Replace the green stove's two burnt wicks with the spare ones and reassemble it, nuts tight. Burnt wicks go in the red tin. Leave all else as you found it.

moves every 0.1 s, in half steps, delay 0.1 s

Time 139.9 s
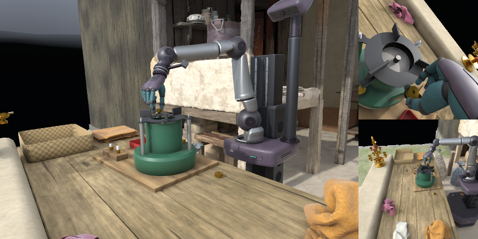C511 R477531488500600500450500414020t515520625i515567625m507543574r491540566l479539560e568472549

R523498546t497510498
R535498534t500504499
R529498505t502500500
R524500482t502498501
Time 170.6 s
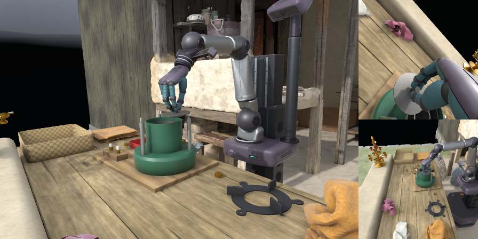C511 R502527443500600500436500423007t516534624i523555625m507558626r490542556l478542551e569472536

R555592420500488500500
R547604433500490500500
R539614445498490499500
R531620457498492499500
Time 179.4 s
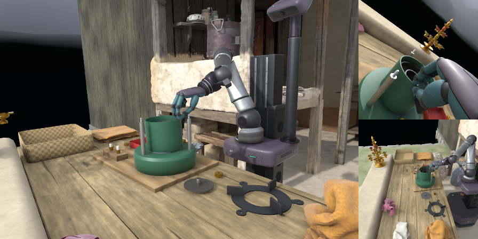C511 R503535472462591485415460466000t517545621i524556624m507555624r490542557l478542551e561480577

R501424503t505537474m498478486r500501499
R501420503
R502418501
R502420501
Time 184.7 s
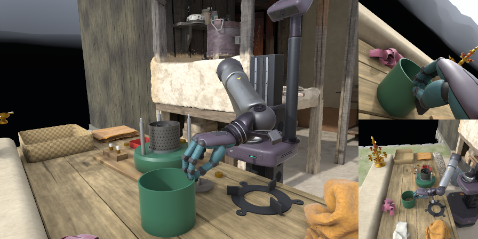C511 R509559388449584483422447467000t516545621i523556624m506555624r490543556l478542551e555496492

Re558484490
R501496503500500500500t502525486i497483492m499483489e553488490
R501494503t500508497i499495498m499495497e535494492
Rt500499500i500501500m499501500e517498497
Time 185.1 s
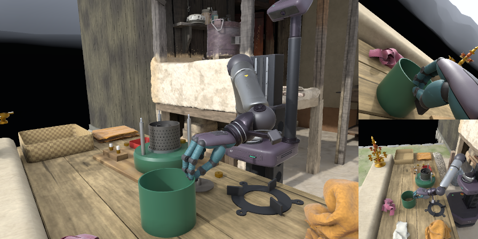C511 R509559388450585483422447467000t516544621i524556624m506556624r490543556l478542551e564493490

Rt500497500i500503500m500503500
Rt500496500i500504500m500504500
hold
R500494504m500502500
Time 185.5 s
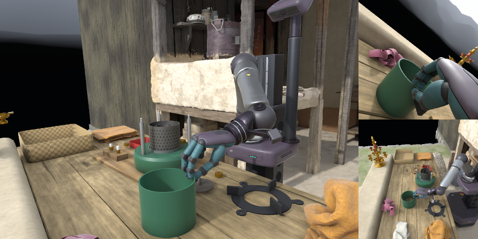C511 R509558388450585483422447467005t516540622i524560624m506560624r490543556l478542551e565493490

R499478506t500496501i500499500m500501500r500499502l500499502
R499458517t499494502i500501500m500502500r500499504l501498503
R495442544499500497500t499493502r500497505l501498506
R489434575501498494500t499495502i500502501m500502501r500499506l500499504
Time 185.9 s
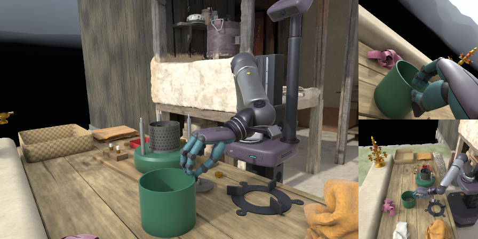C511 R509554390450585483422447467011t515535623i524561625m506562624r490541559l478540553e566490494

R487432598502496492500t500496501
R487434609503496493500r500501503l500500502
R488440616503496493500r500500502
R487444618503496493500r500500502
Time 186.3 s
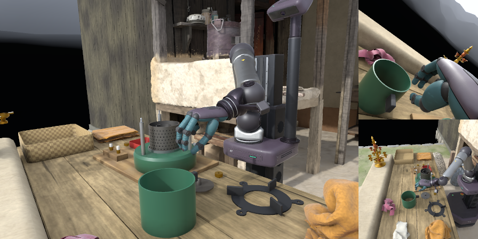C511 R507542406453587482421450465017t515531624i524563626m506564625r490541564l478540558e568479512

R485448621503496493500l501500501
R485450621503496493500
R484454623503496493500
R484458623502496492500l500499501
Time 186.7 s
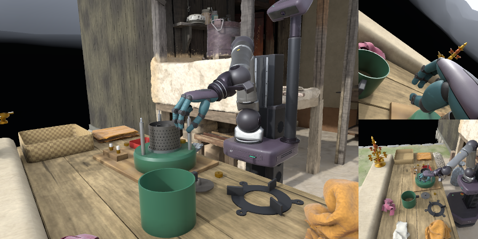C511 R505533427458589483420454462018t515531624i524563626m506564625r490540566l479540559e576471532

R484464625502496490500
R485468626504496491500
R485476627503496493500
R485488626503496493500
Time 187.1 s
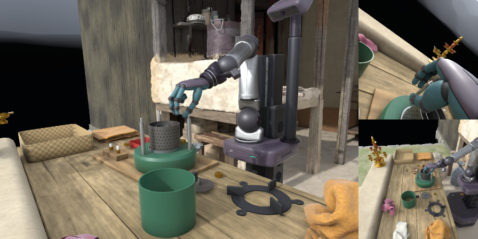C511 R502527449463591483418459459018t515531624i524563626m506564625r490540566l479539560e588470548

R484512620502496492500
R486532606502496492500
R491548575
R495550544502498496500
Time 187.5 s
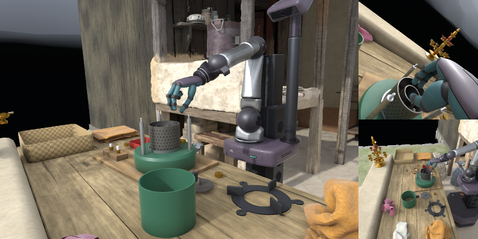C511 R500530469467593483418463457018t515531624i524563626m506564625r490540566l479539560e597471556

R498536519
hold
hold
hold
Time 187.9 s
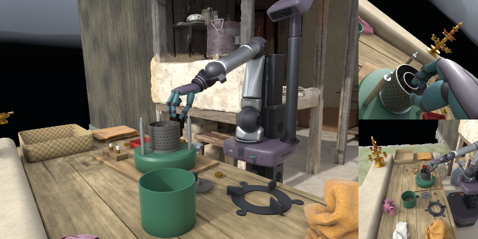C511 R500536473468593483418464456018t515531624i524563626m506564625r490540566l479539560e598471556

R499500502
R501508503
R502520501
R502528501
R501532503
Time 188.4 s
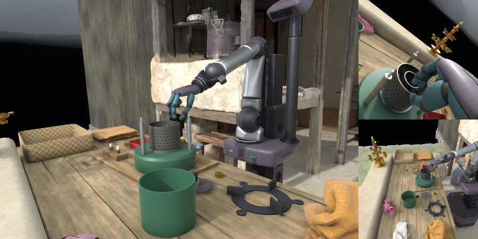C511 R500538473468593483418464456018t515531624i524563626m506564625r490540566l479539560e597471555

R501532503
R502528501
R500518500
hold
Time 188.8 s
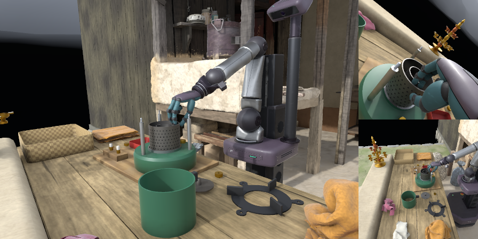C511 R500543473468593483417464456018t515531624i524563626m506564625r490540566l479539560e596471553

hold
R501500503
hold
Rt500504500i500495500m500495500
R499500502
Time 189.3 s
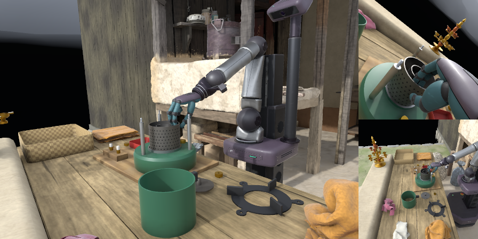C511 R500544473468593483417464456016t515531624i524562626m506563626r490540566l479539560e596471553

R499502502t500504500i500494500m501495500
Rt500504501i500494500m500495500
Ri500494500m500495500
Rt500504500i500498500m500494500
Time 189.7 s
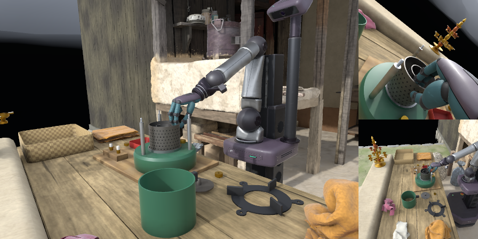C511 R500544473468593483418464456005t515536625i524556626m506556626r490540566l479539560e596470553

Rt500507499m500494499
Rt501511496i499493497m500495497
Rt503530486i496482492m499486491r500500497l501501498
Rt507544471i493474486m498478484
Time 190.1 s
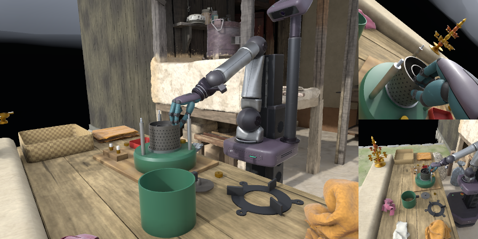C511 R500544473469593483417464456000t516540624i525554626m508553625r490540565l479539559e596470553

Rt508547466i492473485m496476483r500500497l501500497
Rt508547466i491473485m495476483r500500497l501500497
Rt509546467i492472485m497475483r500500497
Ri492471484r500500497l500500498
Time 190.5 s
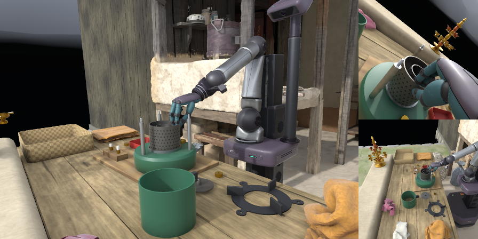C511 R500544473469593483417465456000t515542623i524553626m506553625r490540561l479539555e596470553

Rr500500497l500500498
R499498502
Ri492472484r500501497l500501498e491498509
hold
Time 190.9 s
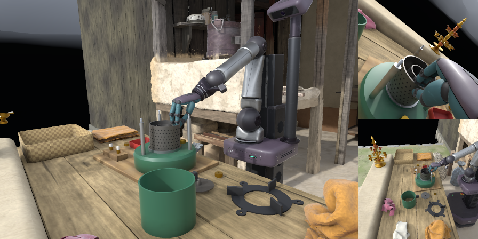C511 R500544473469593483417464456000t514541623i524553626m506553625r490540558l479540553e595470553

Re487500514
Rr499501499l500501499
Re487500514
hold
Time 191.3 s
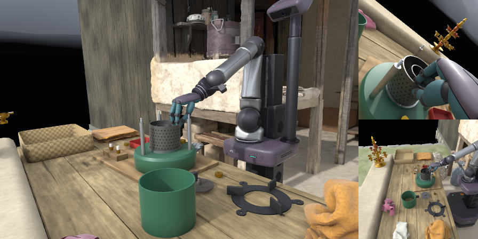C511 R500544473469593483417464456000t514541623i524553626m506553625r490542557l478541552e593470555

Rr500501499l500501499e484500515
hold
Re483502517
hold
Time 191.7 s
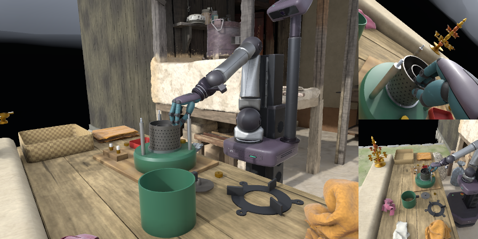C511 R500544473469593483417464456000t514541623i524553626m506553625r490542556l478542551e591470557

Re481502518
Re481502518
Re478502518
R499488502
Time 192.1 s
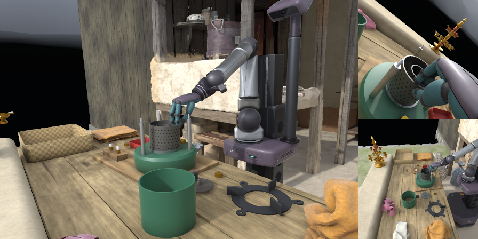C511 R500544473469593483417464456000t514541623i524553626m506553625r490542556l478542551e588471560

R499472502
R499448502
R501428503e489510543
R502416501e485512546
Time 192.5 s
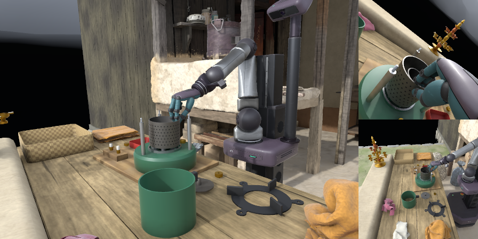C511 R500539473469593483417464456000t514541623i524553626m506553625r490542556l478542551e587471563

R501434503
R501462503
hold
R500496500
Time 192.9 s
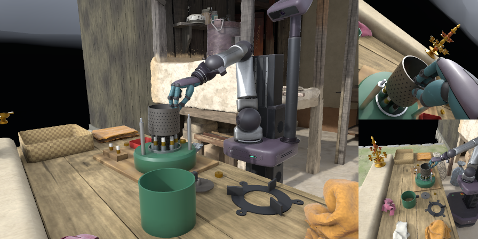C511 R500529473469593483417465456000t514541623i524552626m506553625r490542556l478542551e585473570

R500498500499500502500
hold
hold
hold
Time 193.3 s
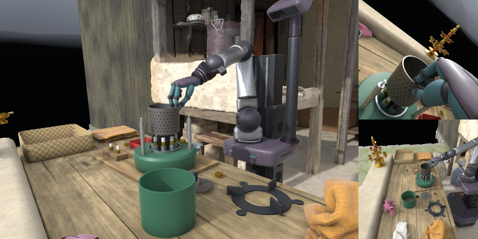C511 R500529473468593483418464456000t514541623i524552626m506553625r490542556l478542551e585473569

R498500499 B499500500
R495498497t511546467i492471483m498474482r500501500 B496500500
R488498492 B493500500
R486496487 B490500500
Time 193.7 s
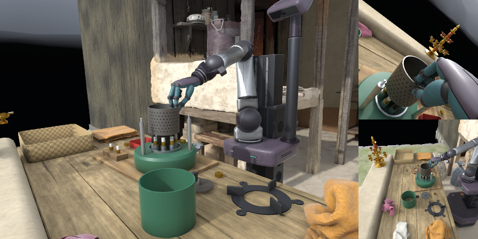C511 R500529473468593483418464456000t515541624i524553626m506553625r490543556l478542551e586473569

R482498483 B488500500
R478498481 B487500500
R478498481 B487500500
R477498483 B488500500
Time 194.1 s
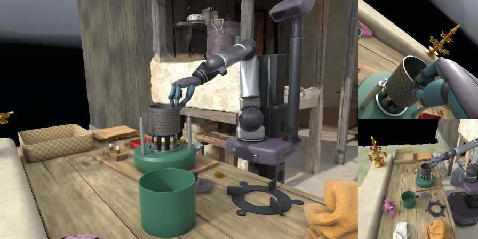C511 R501528473468593483418464456000t515541624i524553626m506553625r490543556l478542551e590471566

R476500486 B489500499
R477502492 B492500499
B495500499
hold
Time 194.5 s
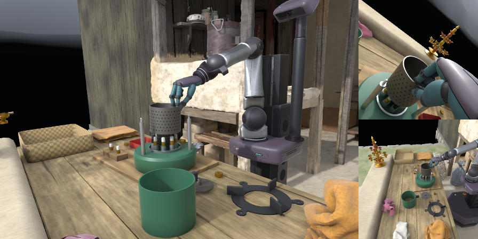C511 R501528473468593483418464456000t515541624i524553626m506553625r490543556l478542551e593470562

R492502498
hold
hold
hold
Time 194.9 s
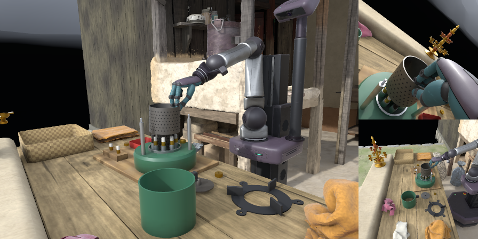C511 R501528473468593483418464456000t515541624i524553626m506553625r490543556l478542551e593470562

R496480500
R496460500
R496446500
R496448500
R496464500
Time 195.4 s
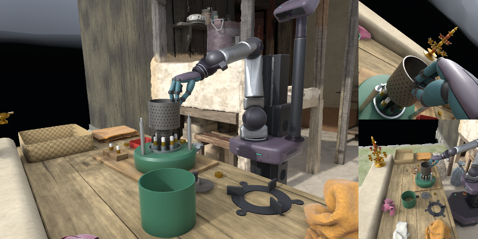C511 R501522473468593483418464456000t515541624i524553626m506553625r490543556l478542551e593471565

hold
hold
hold
hold
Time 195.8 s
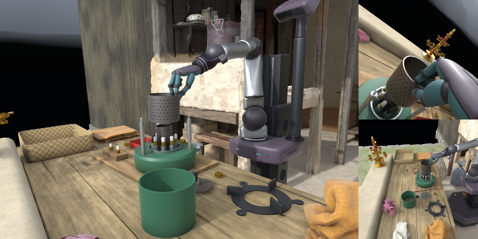C511 R501518473468593483418464456000t515541624i524552626m506553625r490543556l478542551e593471565

hold
hold
R492502498
R490504498
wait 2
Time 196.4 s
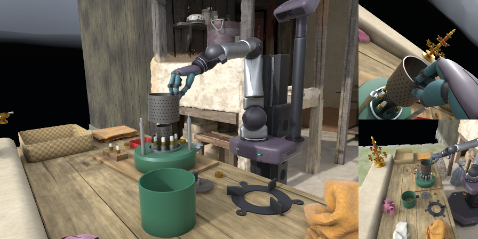C511 R500518473468593483418464456000t515541624i524552626m506553625r490543556l478542551e593471564

hold
R498480490
R504460478t511546468i492470482
R516446448
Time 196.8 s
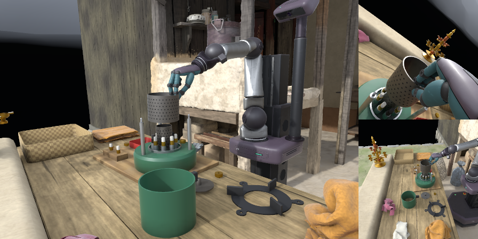C511 R501515471468593483418464456000t515541624i524552626m506553625r490543556l478542551e593470563

R528444421
R538454396498498499500
R542466387499498497500
R544480382
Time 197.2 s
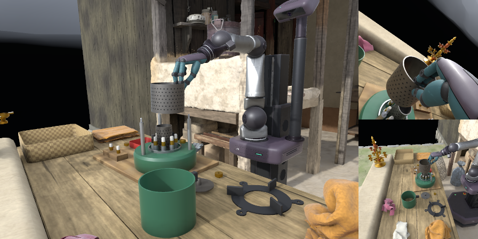C511 R507507455469593483418464456000t515541624i524552626m506553625r490543556l478542551e595470551

R545490380498498499500
R545500380498498499500e524514401
R544506382
R547512381498498499500
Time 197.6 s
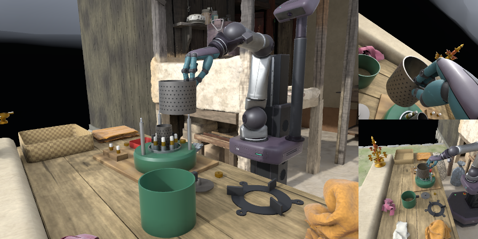C511 R515506434470594482418465455000t515541624i524552626m506553625r490543556l478542551e598472534

R547520381498498499500
R543528383
R543534383497498496500
R542542387
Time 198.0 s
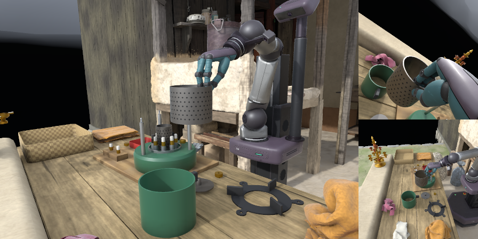C511 R524510413471594482418466455000t515541624i524552626m506553625r490543556l478542551e600478516

R543548390
R541558393498498499500
R539566397
R537576402498498499500
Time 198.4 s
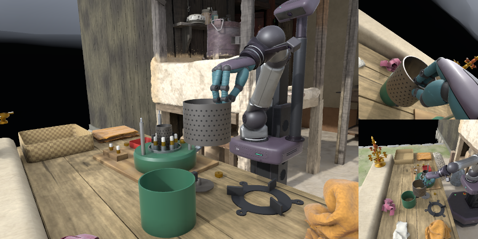C511 R532520394472594481418466454000t515541624i524552626m506553625r490543556l478542551e600487501

R533586410
R531596420498498499500
R526604430
R520612443
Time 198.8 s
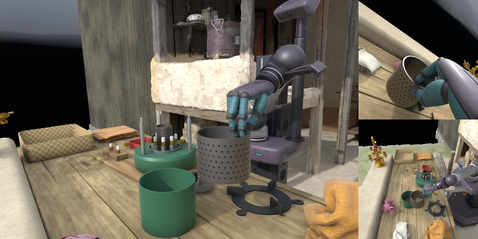C511 R537536379473594480418467454000t515541624i524552626m506553625r490543556l478542551e601498488

R516618457
R509614471
R506602483
R502578492498500499500
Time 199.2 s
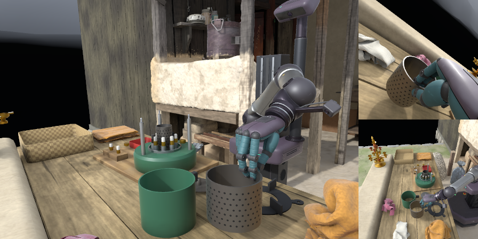C511 R540556372473594480418467454000t515541624i524552626m506553625r490543556l478542551e604507482

R499556497
R497532501
R497514501
hold
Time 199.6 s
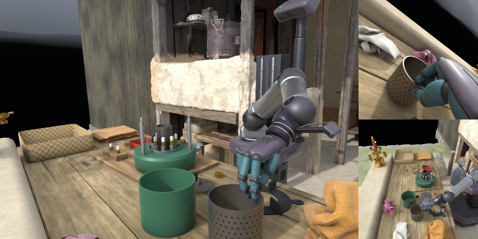C511 R540563372473594479418467454000t515541624i524552626m506553625r490543556l478542551e605509480

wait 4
R499500502
hold
hold
hold
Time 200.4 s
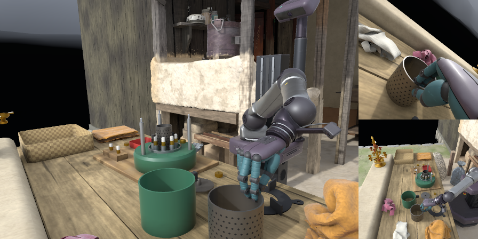C511 R540563372473594479418467454000t515541624i524552626m506553625r490543556l478542551e605509480

Rt509536479i494476487m499480487
Rt503514495i498492496m500493496
R498498499t500499500i500501500m500501500
Rt500497500i500503500m500503500
R497500501t500496499i500504500m500505500
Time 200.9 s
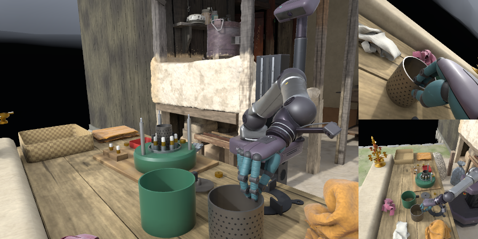C511 R540562372473594479418467454002t514538624i524555626m506555626r490543556l478542551e605509480

R496500505t500484499i501516499m500516499r500498503l500498504
R488486516501498498500t501472499i500526499m500526499r500497504l500499503
R478470534504498497500t501471501i500528500m500527500r500498506l501498506
R460452561505496494500t500482500l501500503
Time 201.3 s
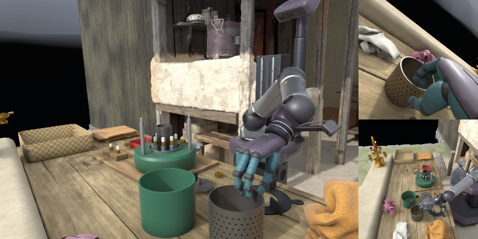C511 R539560374474594480418467453051t515513624i524579625m506580625r490540560l478540555e604506482

R448444584508494493500t500493500r500500502l500500503
R439440597508492493500r500500502l500500502
R436444605508492493500r500500502
R433446606509492491500r500500502
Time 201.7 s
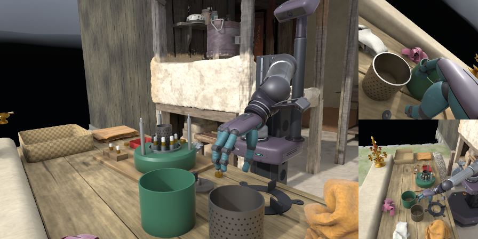C511 R530550390479596483419473448066t515506624i524587626m506587625r490540564l478540558e599492494

R432450607509494491500r500500502l501500501
R432452607509494491500r500500502
R431454609509492491500l500499501
R431456609509492491500l500499501
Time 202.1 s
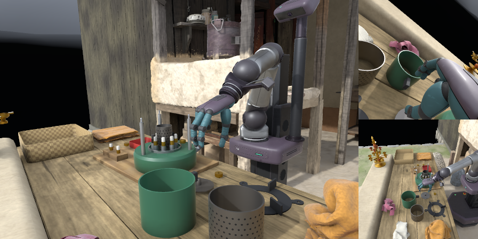C511 R519541410484598487420480444066t515506624i524587626m506587625r490540566l479540559e592481509

R430458611509492491500
R430462611509492491500
R430466611509492491500
R430468613509492491500
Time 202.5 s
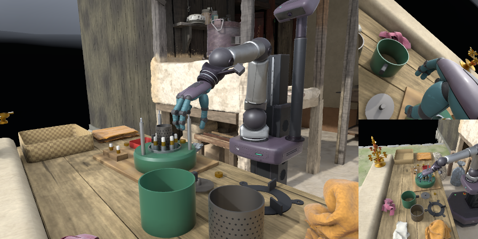C511 R507533429490599491422487439066t515506624i524587626m506587625r490540566l479539560e585476522

R430474613509492491500
R429480615509492491500
R430490613509492491500
R429508610511492492500
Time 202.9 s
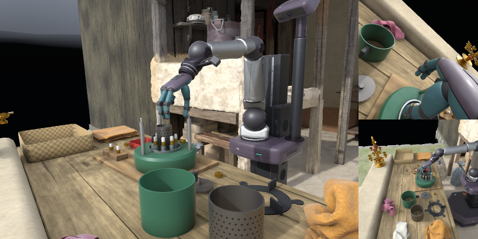C511 R496529450496600496424494435066t515506624i524587626m506587625r490540566l479539560e582473531

R435526602508494493500
R451544576507496494500
R468550549
R484540521503498499500
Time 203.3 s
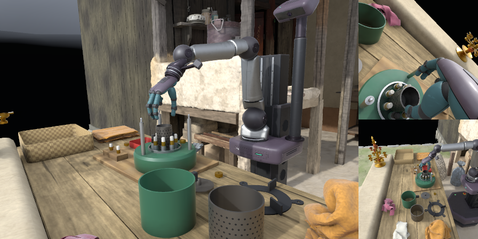C511 R487535465500600500426499433066t515506624i524587626m506587625r490540566l479539560e578473533

R491522509
hold
hold
hold
R500518500
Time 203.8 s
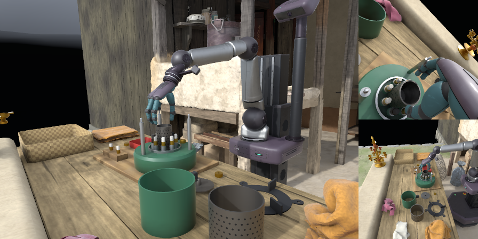C511 R487538466500600500427500432066t515506624i524587626m506587625r490540566l479539560e578474533

R502532501
R502542501
R499542502
R497530501
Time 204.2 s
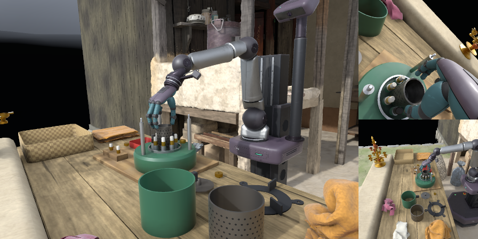C511 R487543466500600500427500432066t515506624i524587626m506587625r490540566l479539560e577474533

hold
hold
hold
R496504500t500507501i500496500m500495500
R496506500
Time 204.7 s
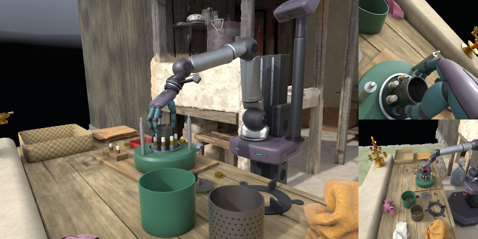C511 R487545466500600500426500432064t515508624i524586626m506586625r490540566l479539560e577474533

Rt500506500i500496500m500495500
Rt500499500i500496500m500495500
Ri500495500m500495500
Ri500495500m500499500
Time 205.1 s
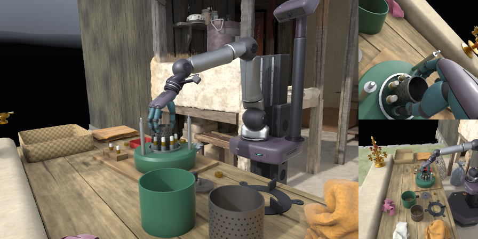C511 R487545466500600500426500432055t515510625i524581626m506580625r490540566l479539560e577474533

Ri500495500m500501500
Ri500495500
Rt500505500i500498500m500497500
Rt501515499i499494499m500492499r500500498l500501498
Rt501523497i499490498m500489498r500500497l501500497
